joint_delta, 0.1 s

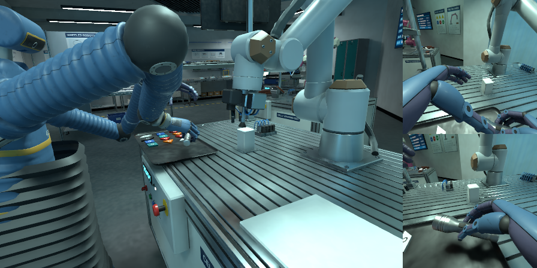R joints -56 138 56 135 -150 67 -17, 654 -62 87, 40 58 -71, 83 -55 2, 25, tips 15 27 145, 23 66 142, 6 66 142, -11 63 138. L joints 61 31 -31 127 45 -79 80, 686 31 240, 18 -73 -66, -98 -10 -16, 116, tips 15 27 139, 23 -111 142, 6 -111 142, -11 -111 137. Torso joints 236. Camera 307 -1007 367, 39 88 -26, 91 -42 -5

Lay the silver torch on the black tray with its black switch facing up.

R496523492482482447459485t502540493i497478492m500485494r500493497
